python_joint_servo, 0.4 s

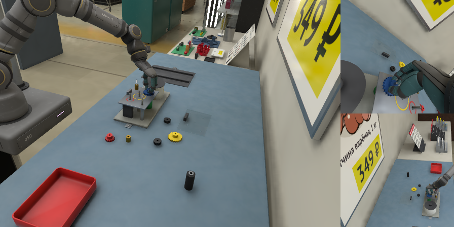R joints -48 32 -2 86 -42 59 98, 470 293 98, 0 0 -100, 87 -50 0, 13, tips 12 25 105, 19 51 106, 3 50 105. Torso joints 532. Base. Camera 759 -486 528, -20 81 -55, 95 29 9
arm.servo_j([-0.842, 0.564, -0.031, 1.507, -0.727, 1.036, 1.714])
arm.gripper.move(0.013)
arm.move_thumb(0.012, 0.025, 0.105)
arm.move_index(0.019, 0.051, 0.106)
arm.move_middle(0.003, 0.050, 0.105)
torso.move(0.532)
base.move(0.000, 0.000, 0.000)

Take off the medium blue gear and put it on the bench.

arm.servo_j([-0.830, 0.526, -0.022, 1.447, -0.700, 1.108, 1.636])
arm.gripper.move(0.000)
arm.move_thumb(0.014, 0.035, 0.102)
arm.move_index(0.018, 0.043, 0.103)
arm.move_middle(0.003, 0.048, 0.104)
